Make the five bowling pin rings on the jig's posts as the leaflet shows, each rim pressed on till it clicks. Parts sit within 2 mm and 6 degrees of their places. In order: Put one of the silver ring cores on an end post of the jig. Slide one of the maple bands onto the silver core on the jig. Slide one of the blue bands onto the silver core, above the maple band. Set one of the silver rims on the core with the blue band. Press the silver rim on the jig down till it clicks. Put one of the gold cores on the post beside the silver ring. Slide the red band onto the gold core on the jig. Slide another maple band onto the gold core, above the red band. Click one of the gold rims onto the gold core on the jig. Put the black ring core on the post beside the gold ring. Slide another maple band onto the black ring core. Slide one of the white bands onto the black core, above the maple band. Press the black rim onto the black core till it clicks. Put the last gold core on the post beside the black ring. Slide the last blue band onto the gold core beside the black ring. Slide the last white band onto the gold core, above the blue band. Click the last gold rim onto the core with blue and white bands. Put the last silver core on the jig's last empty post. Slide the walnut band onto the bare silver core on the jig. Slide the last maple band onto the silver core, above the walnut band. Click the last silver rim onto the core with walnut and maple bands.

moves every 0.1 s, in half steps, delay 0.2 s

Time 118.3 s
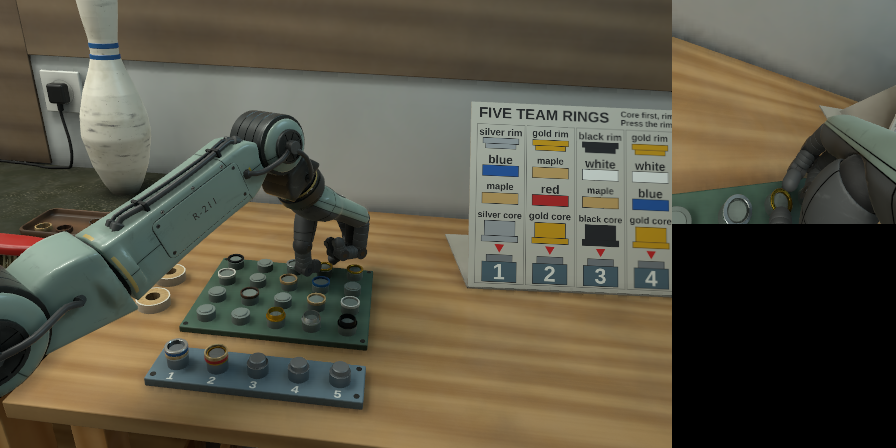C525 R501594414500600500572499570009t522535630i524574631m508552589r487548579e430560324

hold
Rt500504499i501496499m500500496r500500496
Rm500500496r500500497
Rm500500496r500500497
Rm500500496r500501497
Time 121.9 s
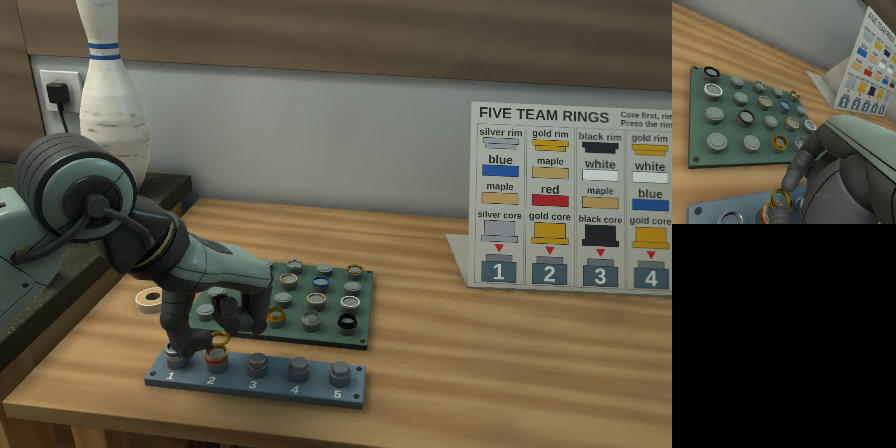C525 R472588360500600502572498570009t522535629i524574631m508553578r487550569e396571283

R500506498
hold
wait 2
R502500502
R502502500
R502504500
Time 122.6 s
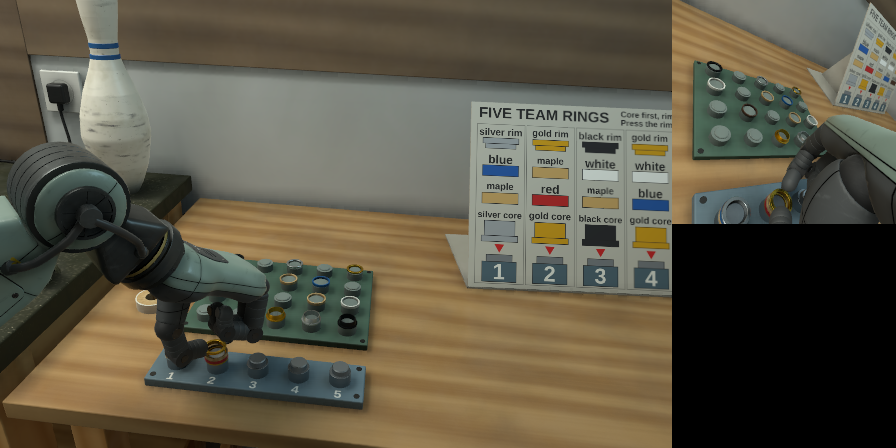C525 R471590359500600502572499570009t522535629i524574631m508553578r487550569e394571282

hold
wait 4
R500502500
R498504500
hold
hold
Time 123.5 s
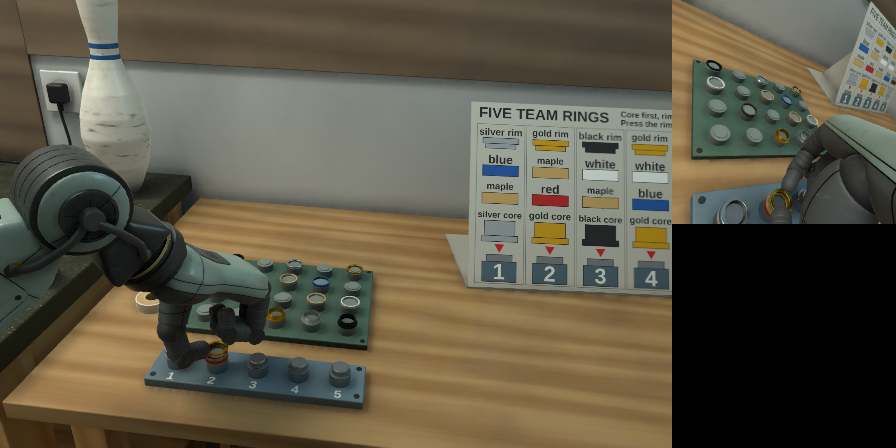C525 R471590359500600502572499570009t522535629i524574631m508553578r487550569e394571282

hold
R500502498
R500504498
R502506500
R502508500
R500508500
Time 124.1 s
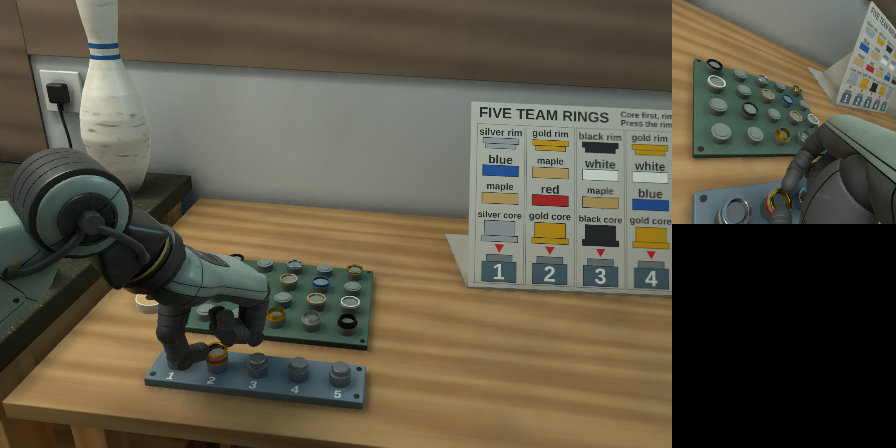C525 R471591359500600502572499570009t522535629i524574631m508553578r487550569e394571281

hold
R500508500
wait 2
R500504500
R500500500
R500498500
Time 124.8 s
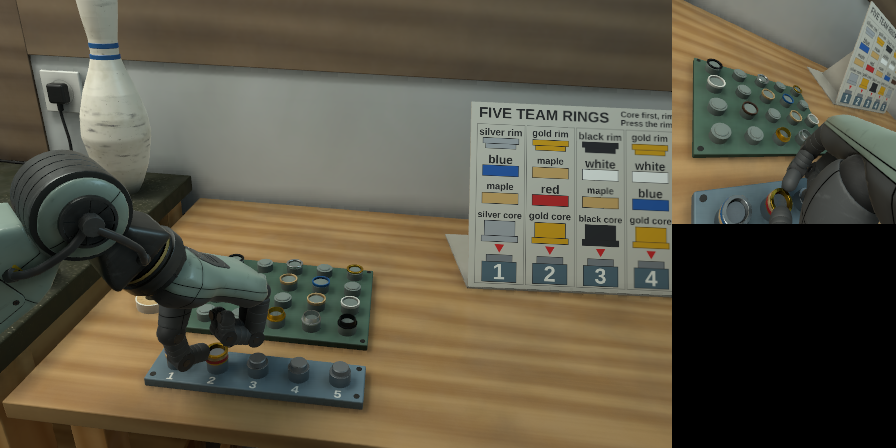C525 R471591359500600502572498570009t523535629i524574631m508553578r487550569e394571281

R500496500
R500494500
Rt501503499i500495498
hold
hold
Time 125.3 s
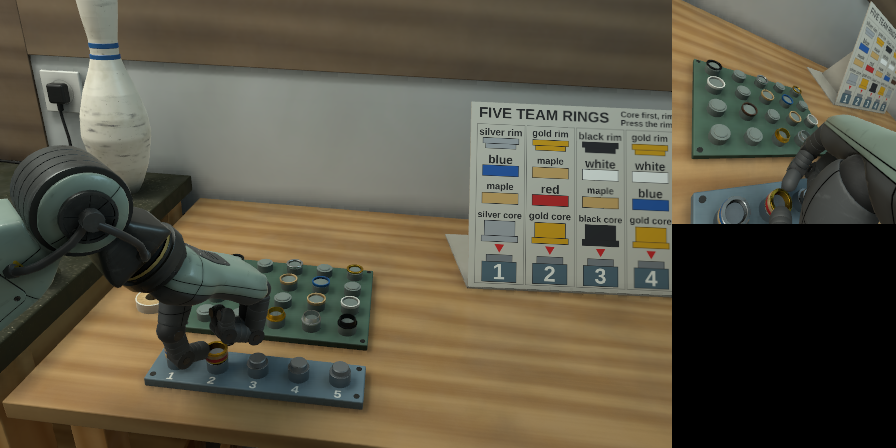C525 R471590359500600502572499570009t523535629i524574631m508553578r487550569e394571282

hold
hold
R500502500
hold
R500504502
hold
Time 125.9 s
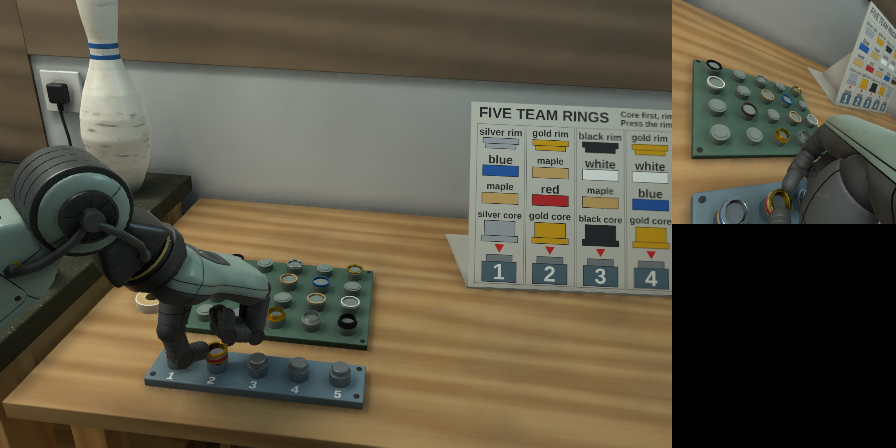C525 R471590359500600502572499570010t523535630i524573631m508553578r487550569e394571282

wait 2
Ri501496498
Rt500501499i500498499
Rt500499500i500501500
hold
Rt500499500
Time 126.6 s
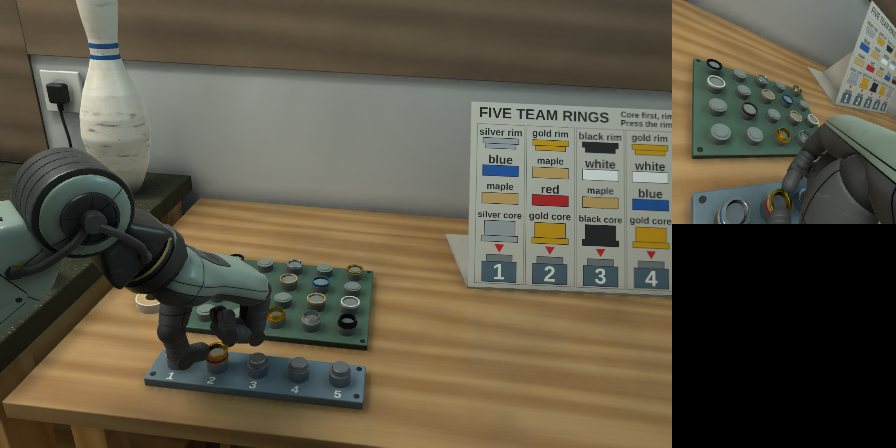C525 R471591359500600502572499570010t523535630i524573631m508553578r487550569e394571282

Rt500497500i500505500m500499504r500499504
Rt499494500i499508500m500499507r500499506
Rt499495499i499508499m500499508r500499507
Rt499498499m500500506r500499506
Rm500500504r500499504
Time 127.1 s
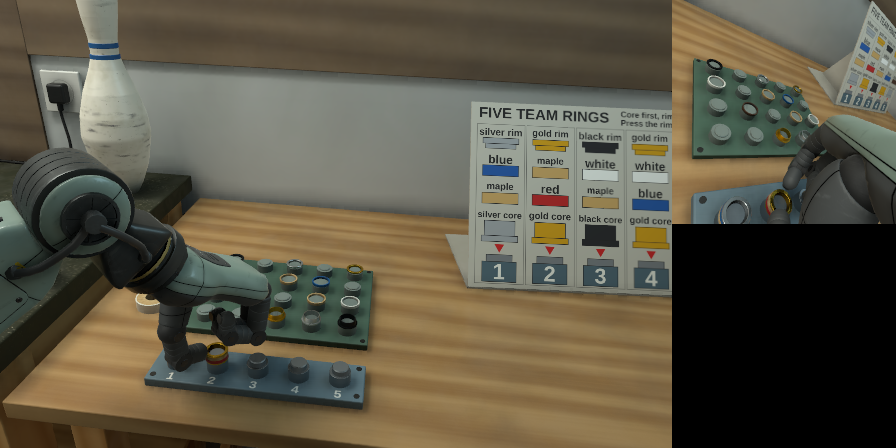C525 R471591359500600502572499570016t523531629i524578631m508552582r487549573e394571282

Rt500501500r500500503
Rm500500502
Rr500500501
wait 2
R502490500
R506482501
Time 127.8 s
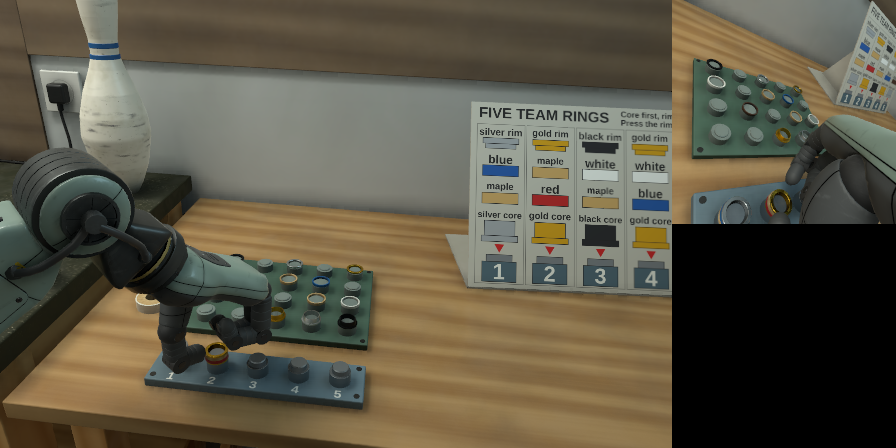C525 R471591359500600502572499570019t522529629i523583630m508552590r487548580e394571282

R515482509
R526486516
R541492524
R556494533
R568496537
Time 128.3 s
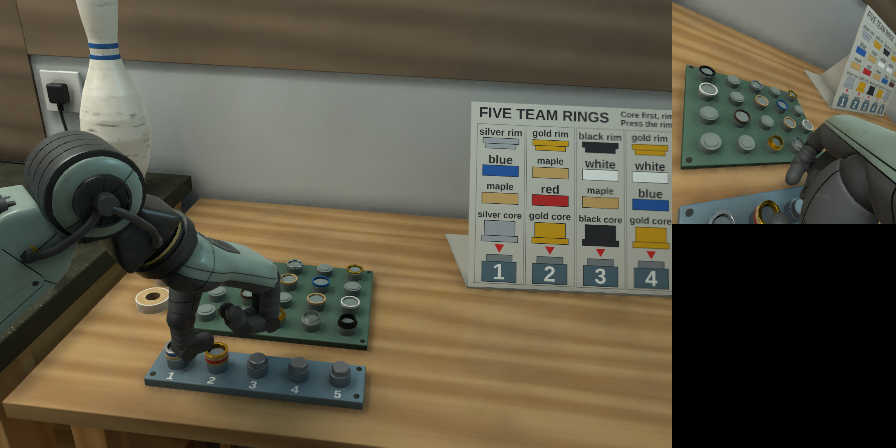C525 R476587361500600502572499570019t522529629i523583630m508552590r487548580e401571287

R574498539498500498500
R576500541
R576500541
R572502537
R561504532500500498500
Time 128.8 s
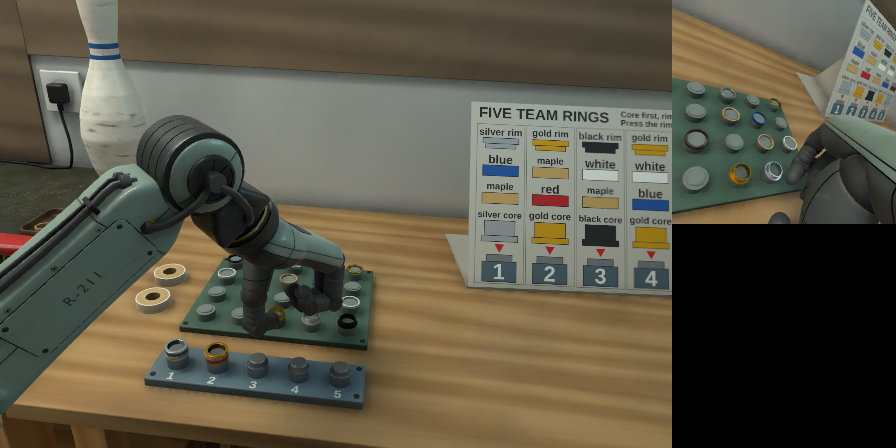C525 R493587371500600501572500570019t522529629i523583630m508552590r487548580e414570298

R547506524
R532506517
R517512510
R509516505
hold
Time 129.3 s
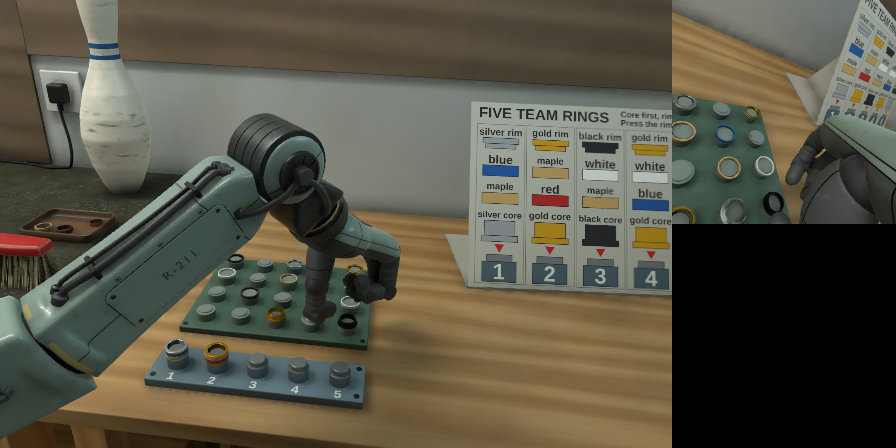C525 R508588378500600500571500570019t522529629i523583630m508552590r487548580e427566307

R500504500
hold
hold
R500504500
R502510500
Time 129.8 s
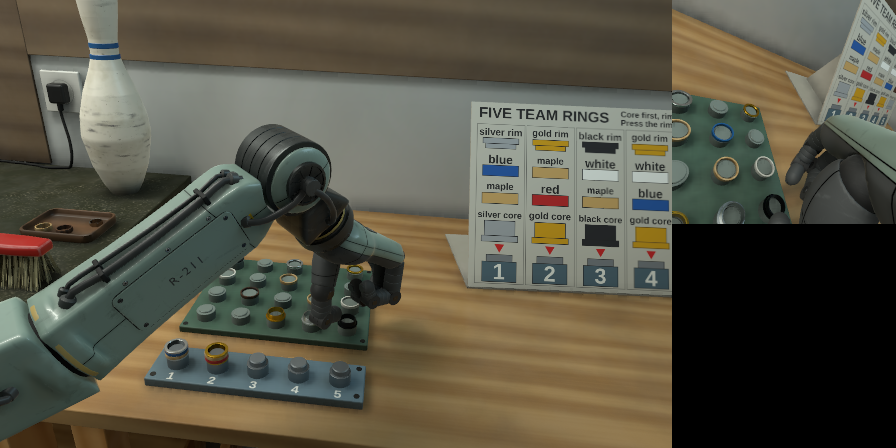C525 R509590379500600500572500570019t522529629i523583630m508552590r487548580e427566306

R502514498
R500514498
hold
R500502500
hold
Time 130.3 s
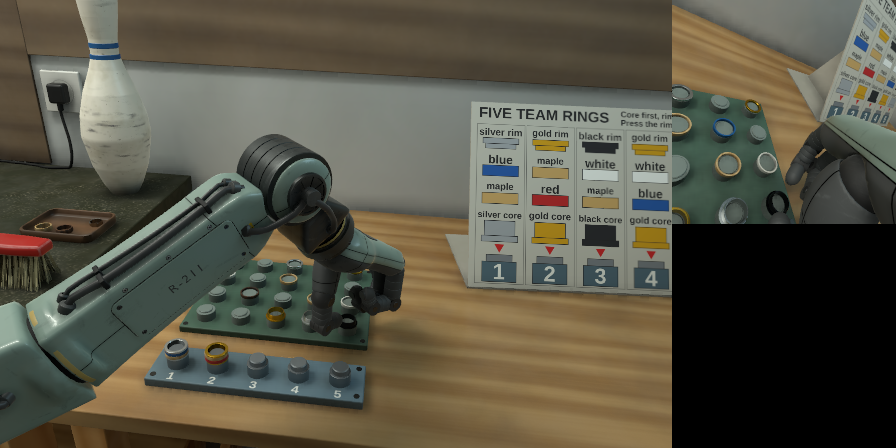C525 R510593379500600500572500570019t522529629i523583630m508552590r487548580e426566306

hold
Rt500502500i500499500
Rt500505500i500495500
hold
Ri501495500
Ri501495500
Rt500501500
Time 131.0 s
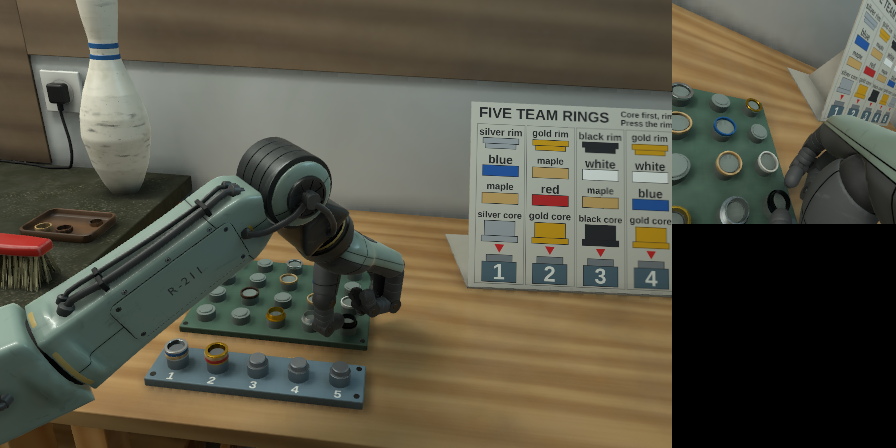C525 R510593379500600500572499570013t522534629i523579630m508552590r487548580e426566306

Rt500502500i500496500
Rt500503500i500496500
Rt500504500i500496500
Rt500504500i501495500
Rt500499500i500499500
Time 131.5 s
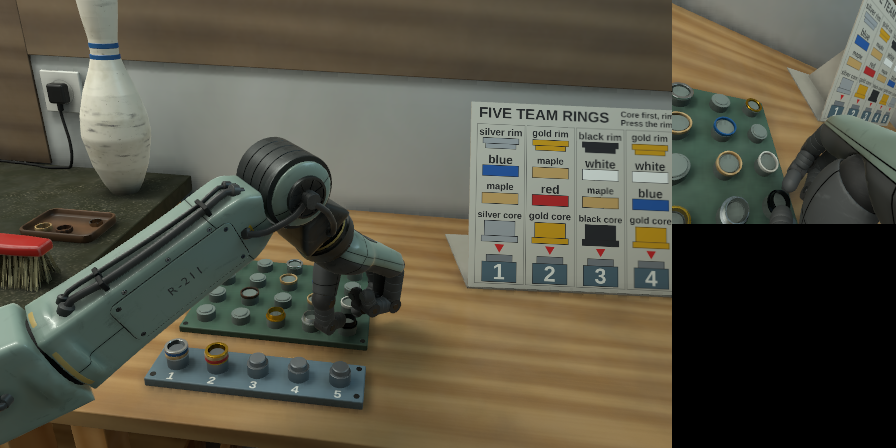C525 R510593379500600500572499570006t522537629i524572630m508552590r487548580e426566306

Rt500501498i500498498m500500498r500500498
Rt500503498i500497498m500499496r500500496
Rt501505498i501496498
Ri501496499m500500496r500500496
Rm500500496r500500497
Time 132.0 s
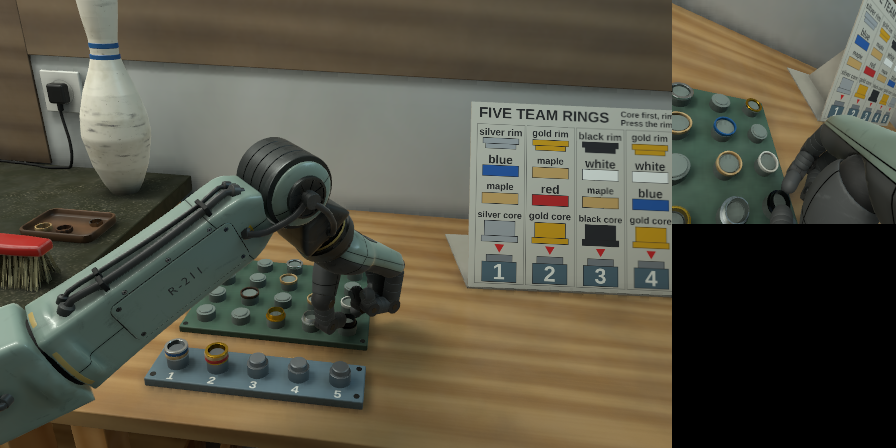C525 R510593379500600500572499570006t522537629i524571630m508551586r487549576e426566306

Rm500500496r500500497
Rt500504498m500500496r500500497
R500496500
R500492500m500501497r500501498
R500490500
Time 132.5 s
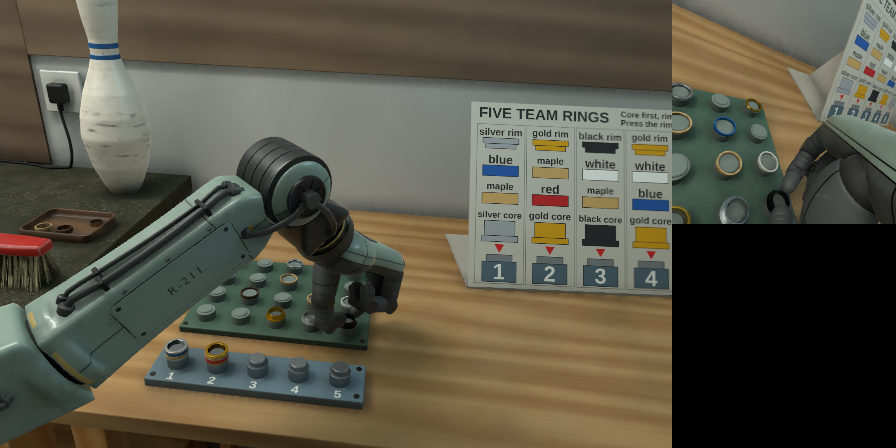C525 R510593379500600500572499570006t523537629i524571631m508552581r487549572e426566306

R500492500
Rm500501499r499502498
R500498500
hold
hold
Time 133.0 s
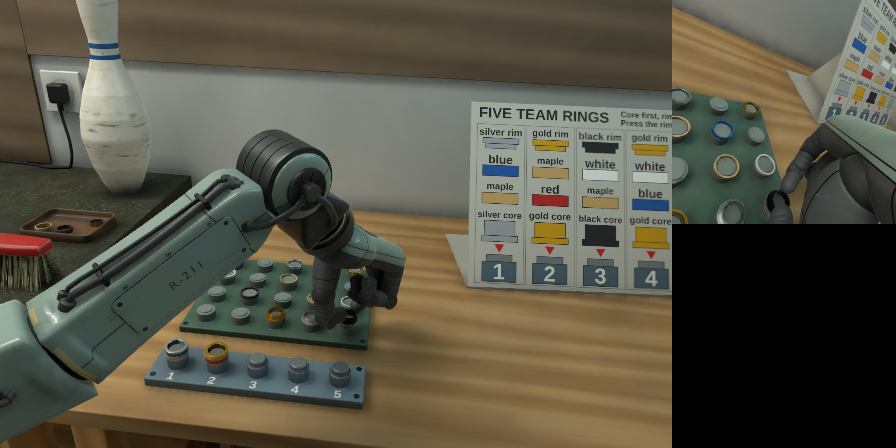C525 R510591379501600500572499570007t523537629i524571631m508553578r486551569e426566306

R498490498
R493480495
R485478487
R472482479
R461488470
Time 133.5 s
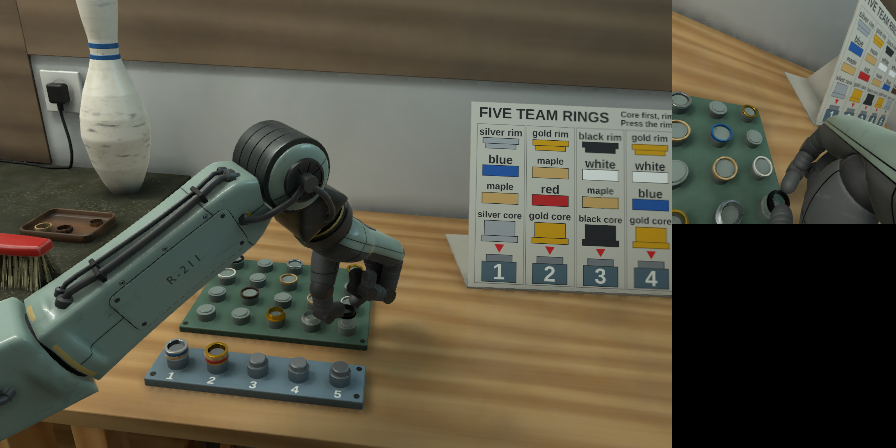C525 R509588378501600500572499570007t523537629i524571631m508554578r486551569e426566306

R450494461502500498500
R443496453
R439498450
R441500452
R445506457502500500500
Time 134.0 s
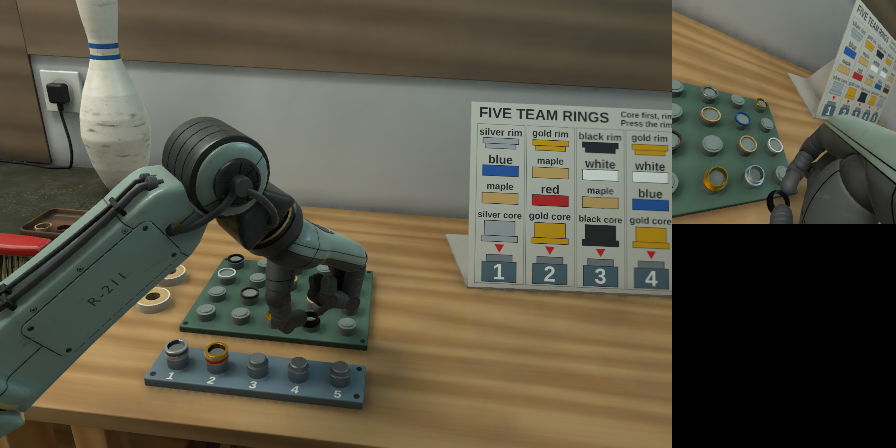C525 R496586368502600502572497570007t523537629i524571631m508554578r486551569e416570298

R456508466
R467510473
R482512484
R493514493
R498512496
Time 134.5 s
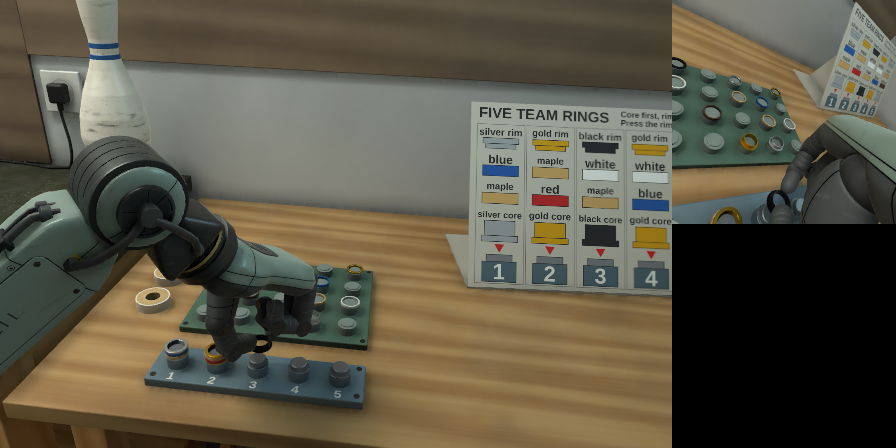C525 R484587358503600503572496570007t523537629i524571631m508554578r486551569e402571288

hold
hold
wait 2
R502502500
R502504500
R500506500
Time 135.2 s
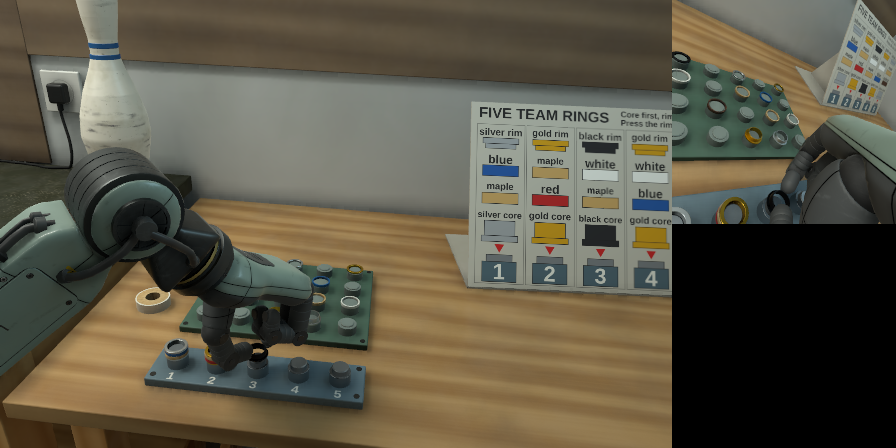C525 R483589358502600503572496570007t523537629i524571631m508554578r486551569e400571287

hold
R500502500
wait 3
R500502500
R500504500t500503499i500495497
R500506500
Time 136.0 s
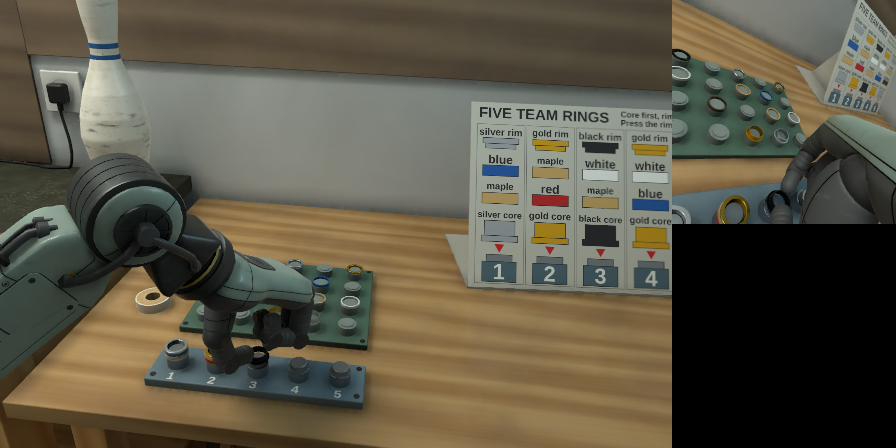C525 R484590358502600503572496570007t523537629i524571631m508554578r486551569e399571287

R500508500
R500508500
hold
hold
Rt500503499i500497499
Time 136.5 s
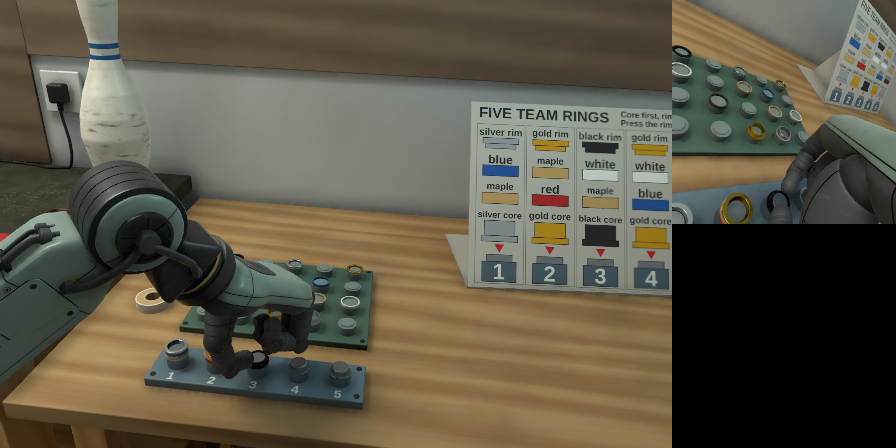C525 R484592358502600503572496570007t522537629i524571630m508554578r486551569e399571286

Rt500501500i500499500
Rt500499500i500501500
hold
Rt500498500i500501500
Rt500497500i499505500m500499503r500499503
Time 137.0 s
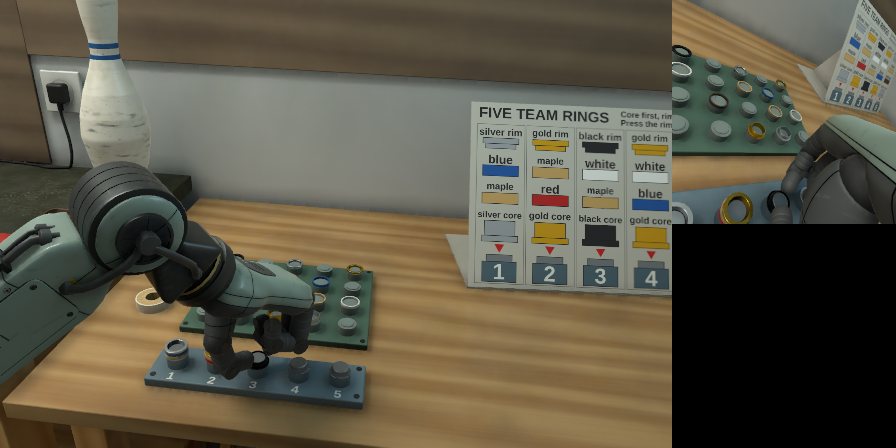C525 R484592358502600503572496570007t522536629i524571630m508554578r486551569e399571286

Rt500494500i499508500m500499507r500499506
Rt500493500i499510500m500499508r500499506
Rt500496500m500500507r501499506
Rt500499500m500500505r501498505
Rt500501500
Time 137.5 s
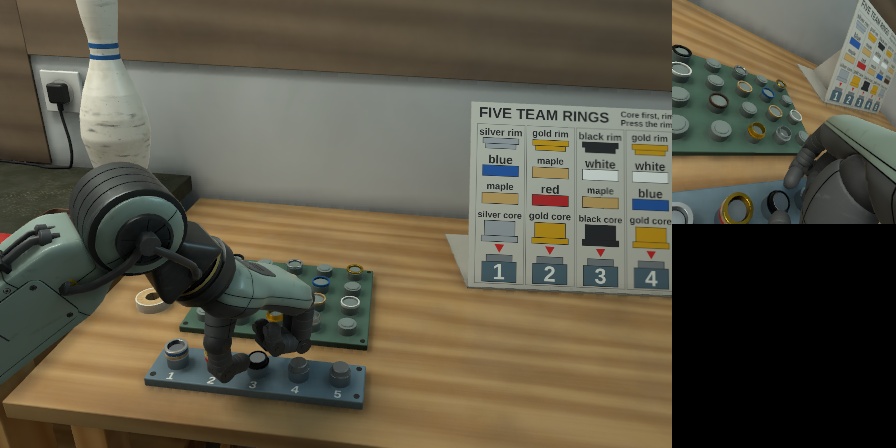C525 R484592358502600503572496570017t522530629i523579630m508552584r486550574e399571286

hold
Rr500500501
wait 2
R500490502
R498480504
R499478514
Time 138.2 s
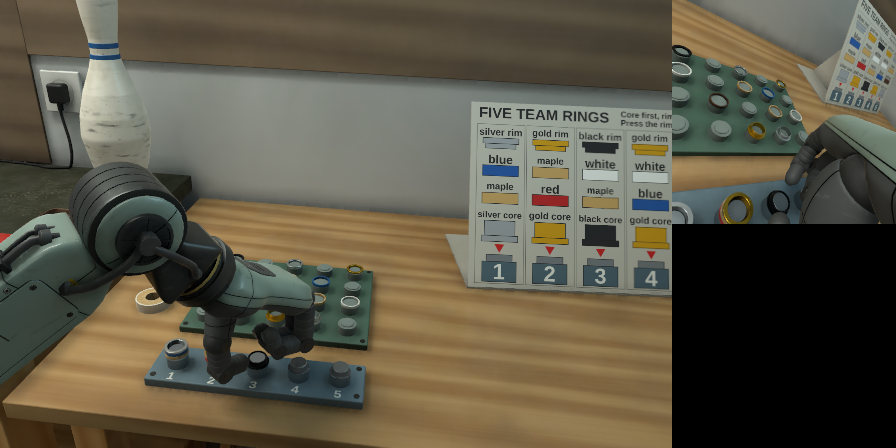C525 R483592358502600503572497570019t522529629i523583631m508552589r487548580e399571286

R503484526
R506490542
R507494554
R505494566498498502500
R505494574
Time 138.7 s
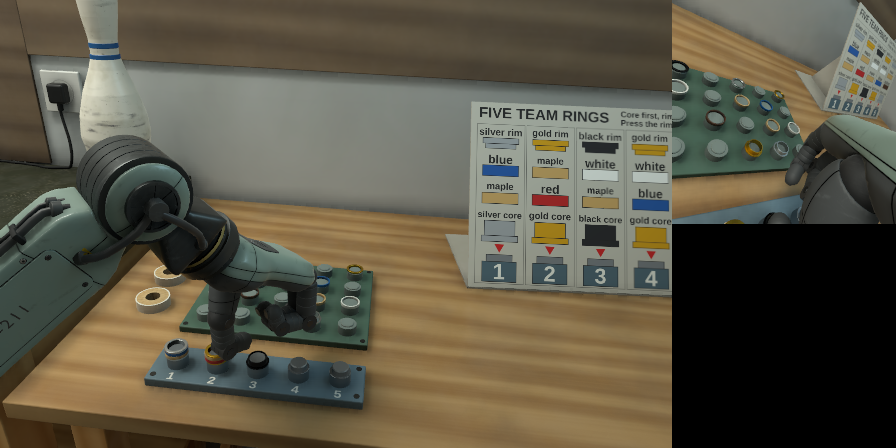C525 R484588365502600502572497570019t522529629i523583631m508552589r487548580e406571291

R506496582
R507498586500500500500
R507500586
R508502582500500500500
R507504570
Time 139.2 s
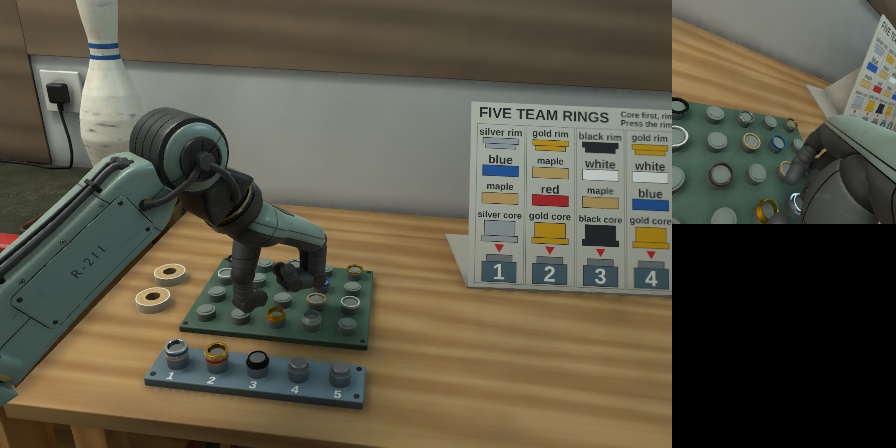C525 R486587384501600501571498570019t522529629i523583631m508552589r487548580e414569302

R506506558500500500500
R504508542
R503510530
R502512516502500500500
R499514506
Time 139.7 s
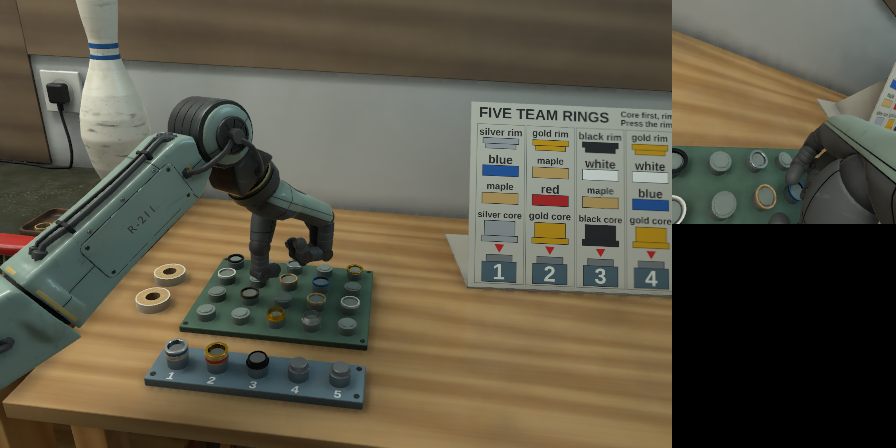C525 R488588403501600500571500570019t522529629i523583631m508552589r487548580e421565315

R498510502
R500504500500500500500
hold
hold
R500504500
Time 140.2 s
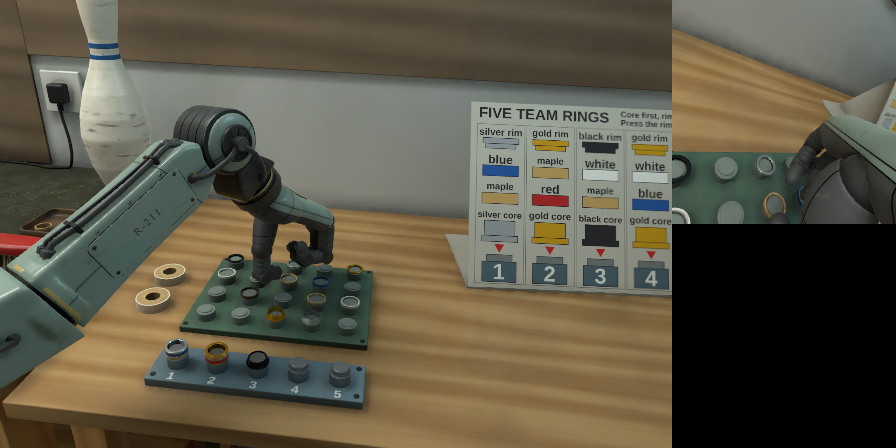C525 R488591404501600500571500570019t522529629i523583631m508552589r487548580e421565315

R500510500
R500514498
R498512500
R498506500
R500502500
hold
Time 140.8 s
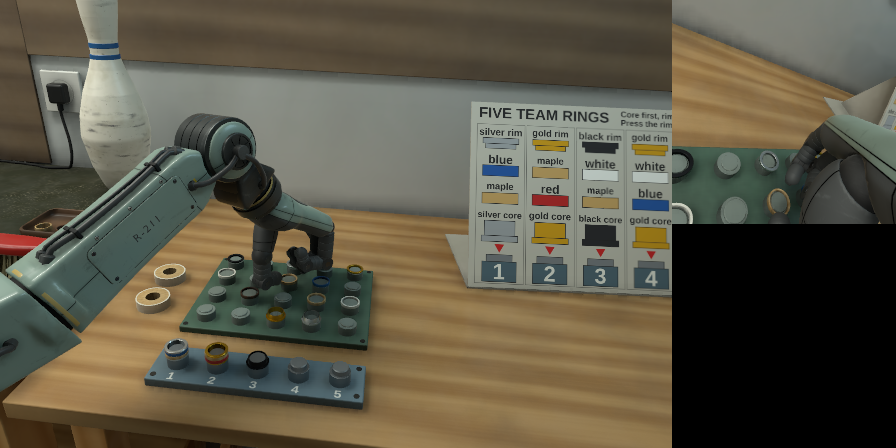C525 R488593404500600500571500570019t522529629i523583631m508552589r487548580e421566314

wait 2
Rt500502500i500498500
Rt500505500i500495500
hold
Ri501495500
Rt500502500i501495500
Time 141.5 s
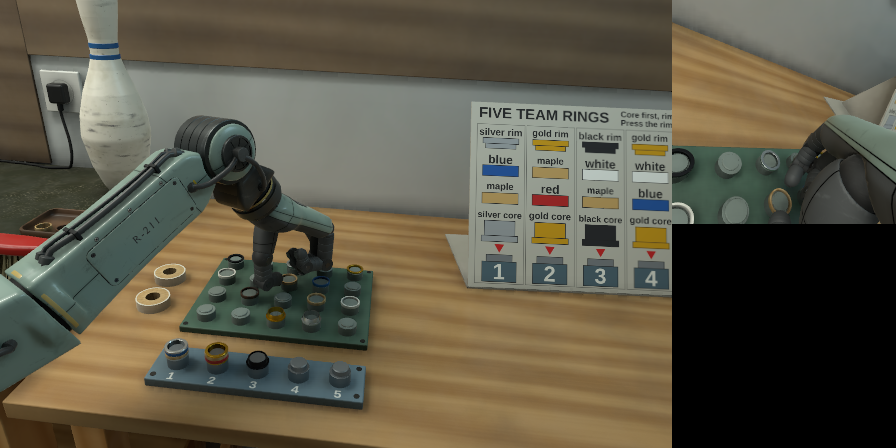C525 R488594404501600500571500570015t522532629i523580631m508552589r487548580e421566314

Ri501495500
Rt500502500i500495500
Rt500503500i500495500
Rt500500499i500499499
R500500500t501503498i501497498m500500497r500500497
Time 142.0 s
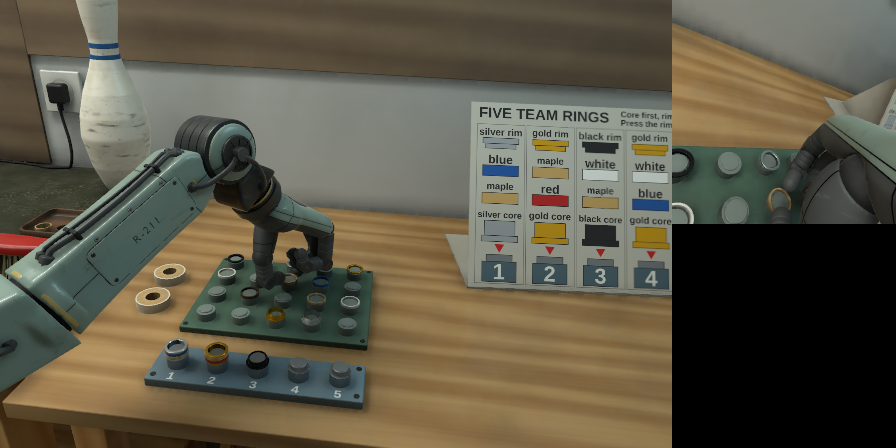C525 R488594404501600500571499570009t522535630i524573631m508552589r487548580e421566314

Rm500500496r500500496
Rt501504498i501495498
Rt500504498m500500496r500500497
Rm500500496r500500497
Rm500500496r500500497
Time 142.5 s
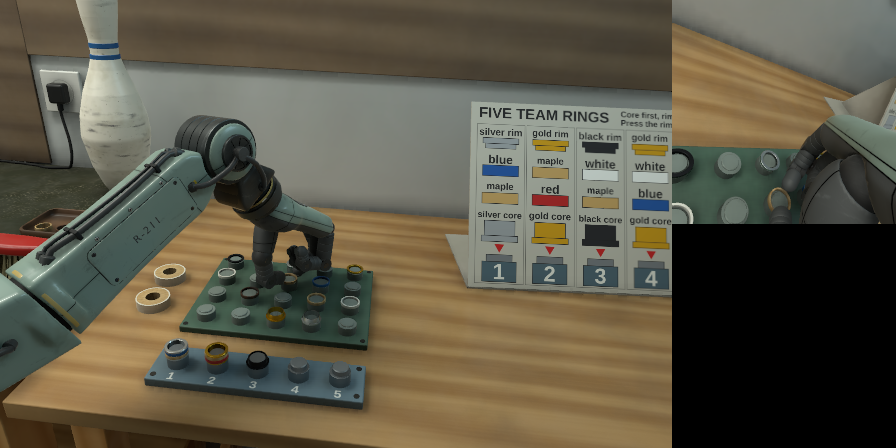C525 R488594404501600500571500570009t523535629i524574631m508552585r487548575e421566314

R500498500m500500496r500500497
R500488498
R501478494m500501497r500501498
R500476484
R497480474
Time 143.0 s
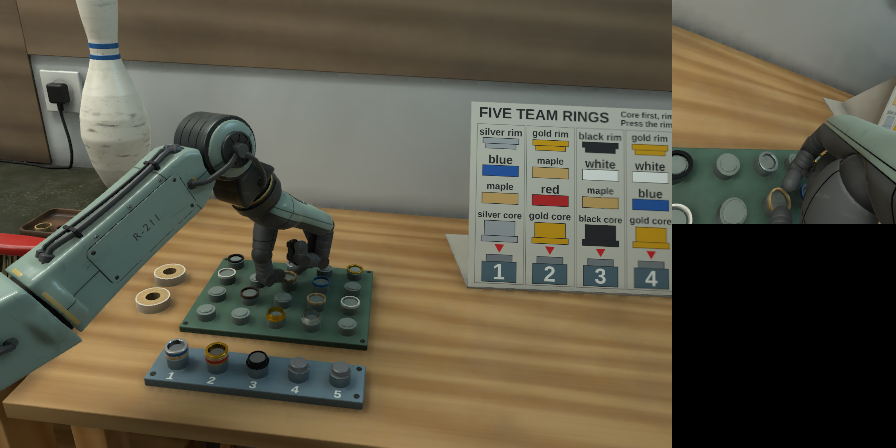C525 R488591404501600500571499570009t522535629i524574631m508553579r487549571e421566314

R494486460r499502499
R493490446500500500500
R493492434
R494494424
R494498418500500500500
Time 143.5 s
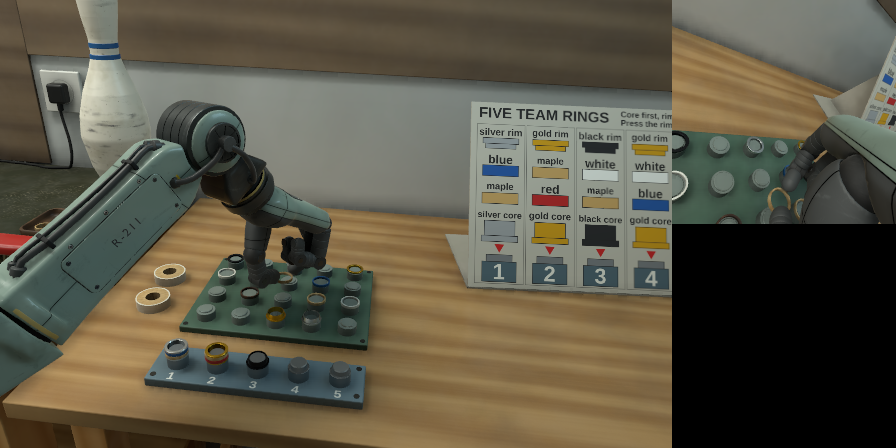C525 R487587393501600501571499570009t522535629i524574631m508553578r486551570e419567309

R494500416
R494500418
R494500422
R493502432498500500500
R494506442
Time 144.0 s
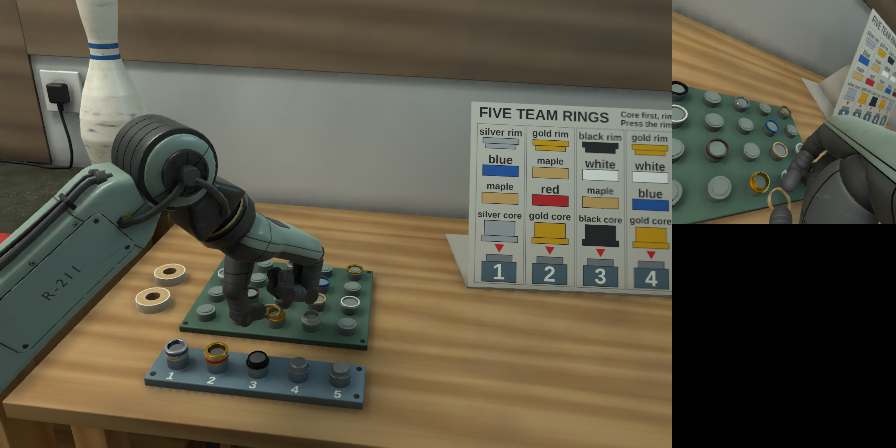C525 R485587371501600501571498570009t522535629i524574631m508553578r486551570e410571296

R498508456
R499508468
R498510480
R499512490500500498500
R500508496
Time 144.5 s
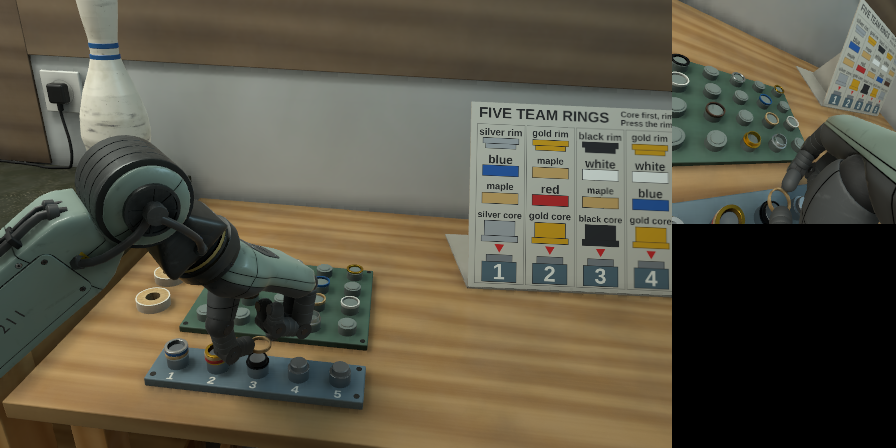C525 R484589358501600501571498570009t522535629i524574631m508553578r486551570e402571288

hold
hold
R500502500
R498504500
R498504500
R498504498
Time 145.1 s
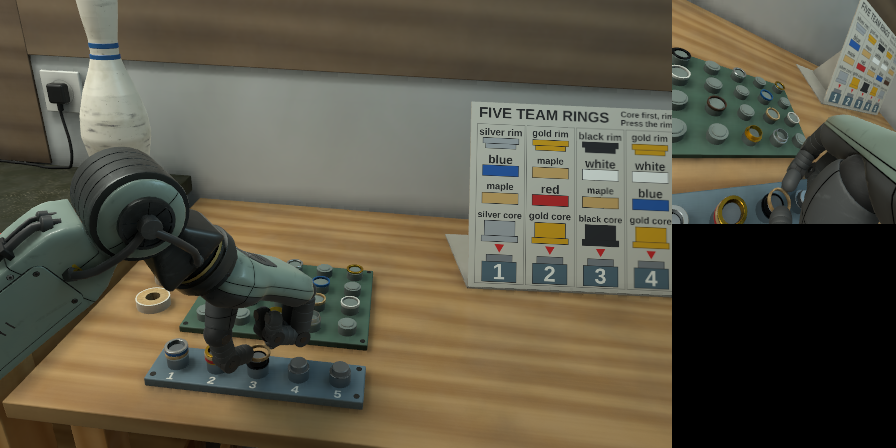C525 R484590357502600501571498570009t522535629i524574631m508553578r486551570e401571287

R500504498
hold
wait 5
R498500502t500503499i501494497
hold
R500502502
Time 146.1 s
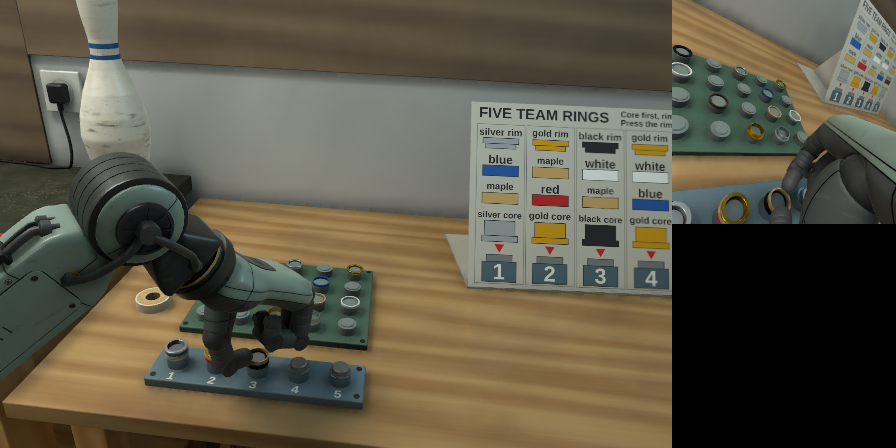C525 R483591357502600501571498570009t522535629i524574631m508553578r486551570e400571287

R500504500
R500504500
R500504500
hold
hold
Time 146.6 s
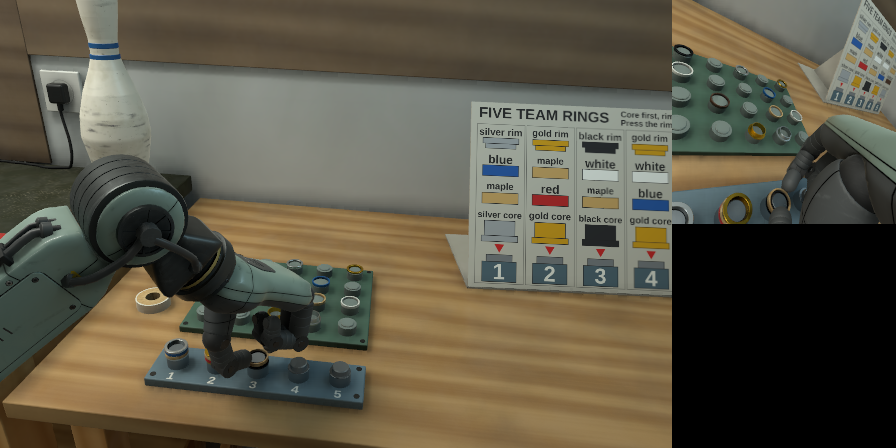C525 R483591357502600501571498570009t522535630i524573631m508553578r486551570e400571287

hold
Rt500502499i501497499
Rt500500499i500499500
Rt500499500i500501500
hold
Rt500498501i500502500
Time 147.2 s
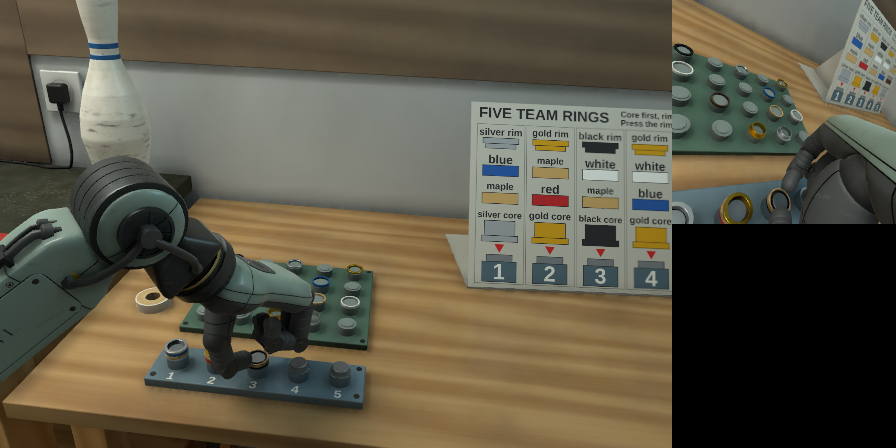C525 R483592358502600501571498570010t522535629i524573631m508553578r486551570e400571287

Rt500496500i499506500m500499505r500498504
Rt500493501i499509500m500500507r500499506
Rt500496499m500500507r500499506
Rt500499499m499500506r501499506
Rm499500505
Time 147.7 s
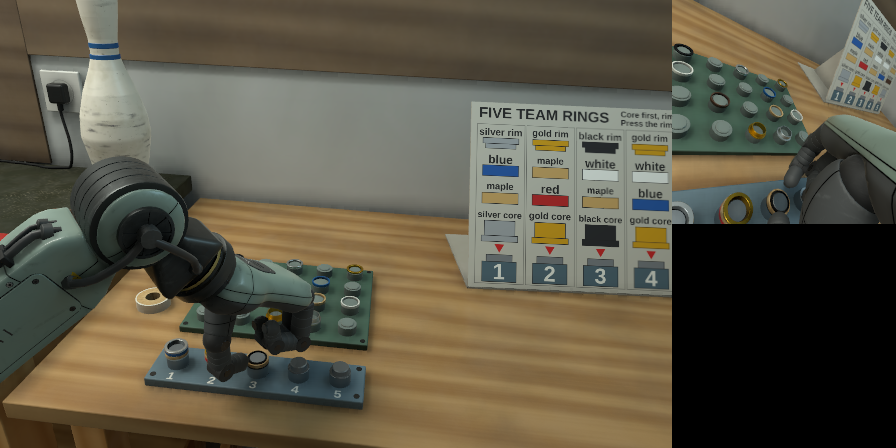C525 R483592358502600501571498570019t522529630i523581631m508553583r486550574e400571287

hold
Rt500501500m500500502r500500501
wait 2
R498492500
R496484504
R495482513
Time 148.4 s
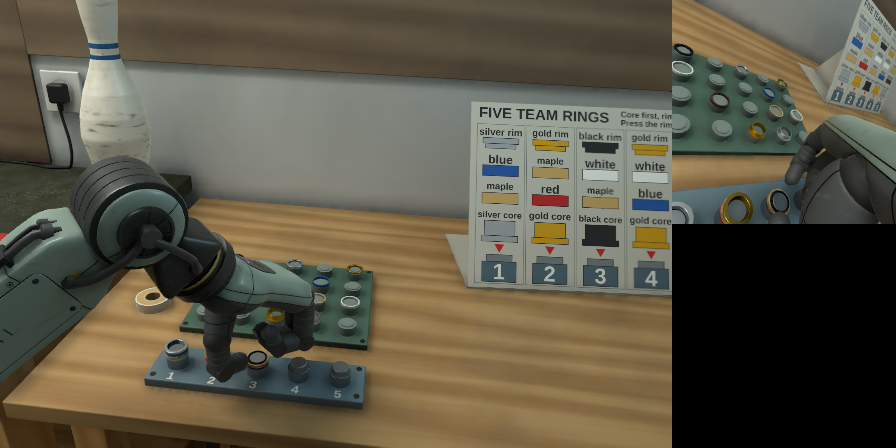C525 R483592358502600501571498570020t522530629i523583631m508553590r487549579e400571287

R492486519
R487488531
R484490544500500502500
R479494556
R474498565
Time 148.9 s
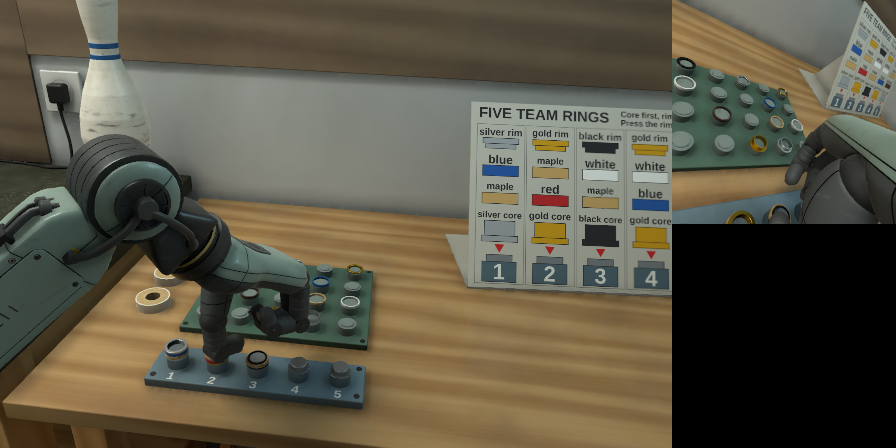C525 R481588363502600501571498570019t522530629i523583631m508553590r487549579e403571289

R471498573
R468498580
R468500582500500502500
R468500582
R470500577
